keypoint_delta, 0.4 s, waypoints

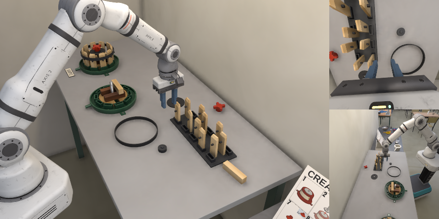R -2 753 1052, 0 100 0, -85 0 -52, 37. Base. Camera 896, -1 60 80, 100 2 0

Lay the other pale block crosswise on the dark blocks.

R605499389499500503501500499
